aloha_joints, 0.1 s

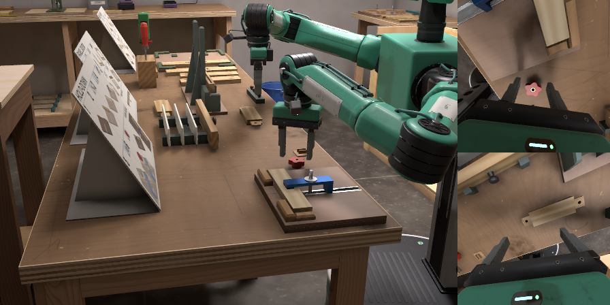R joints 104 28 -82 102 105 -101 75, 534 -75 126, 0 0 -100, 0 -100 0, 110. L joints 88 66 -73 125 99 -103 131, 448 302 49, -1 -1 -100, 95 -33 0, 56. Torso joints 393. Base. Camera 578 1480 503, 3 -93 -36, -100 -3 -1
[1.539, 1.149, -1.272, 2.189, 1.729, -1.789, 2.295, 0.51, 1.807, 0.495, -1.438, 1.775, 1.825, -1.760, 1.318, 1.00, 0.393, 0.000, 0.000, 0.000]

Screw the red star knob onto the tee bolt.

[1.538, 1.144, -1.272, 2.193, 1.728, -1.786, 2.302, 0.51, 1.807, 0.495, -1.438, 1.774, 1.825, -1.760, 1.317, 1.00, 0.393, 0.000, 0.000, 0.000]
